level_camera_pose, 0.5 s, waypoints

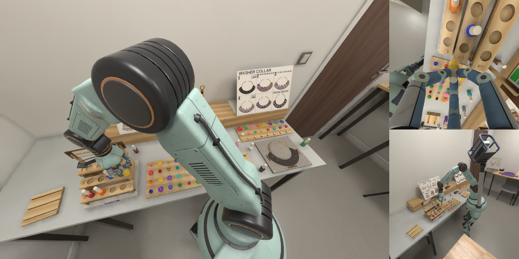R -329 553 255, 0 100 1, 1 -1 100, 11, tips 0 -15 145, 11 7 145, -12 7 145. Base. Head -43 49. Camera 1557, 0 75 66, 100 0 0
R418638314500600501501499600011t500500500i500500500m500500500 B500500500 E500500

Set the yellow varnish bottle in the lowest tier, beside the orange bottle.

R399650301499600500500500600000t500508496i491495495m509494495 E501500
